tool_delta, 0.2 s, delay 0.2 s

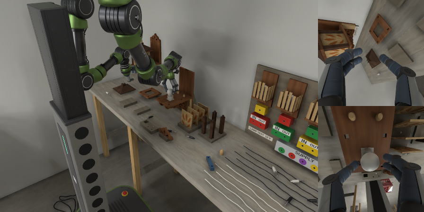R 58 711 1444, 9 99 -12, 64 -15 -75, 56, tips 0 -37 145, 12 36 146, -12 36 147. L -203 657 1601, 26 66 71, -21 75 -62, 40, tips 0 29 146, 12 -28 146, -12 -28 147. Base. Camera 1711, -1 50 87, 100 3 0

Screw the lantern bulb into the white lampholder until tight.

R501501495516507426500t500500500i500501500m500501500 L500500500500500500501t500500500i500500500m500501500 B500500500
